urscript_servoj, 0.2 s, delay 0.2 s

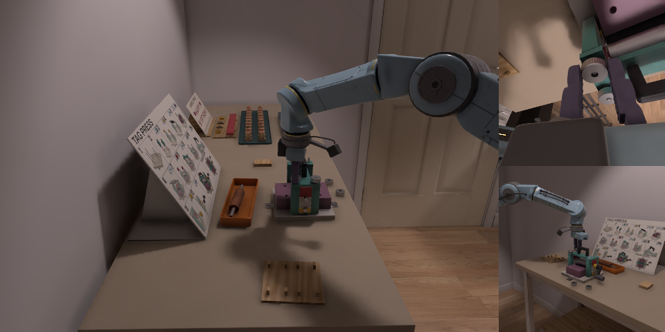R joints 0 63 11 49 -34 83 -58, 750 48 125, -1 1 -100, 68 -74 -1, 24. Torso joints 580. Base. Camera 127 605 529, 76 -51 -41, -57 -82 -3
servoj([0.0075, 1.0933, 0.1991, 0.8493, -0.5879, 1.4443, -1.0106])
rq_move(168)
set_torso([0.580])
set_base([0.000, 0.000, 0.0000])

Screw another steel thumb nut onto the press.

servoj([-0.0575, 1.1331, 0.0266, 0.7528, -0.4473, 1.4995, -0.2260])
rq_move(255)
set_base([0.000, 0.000, -0.0004])
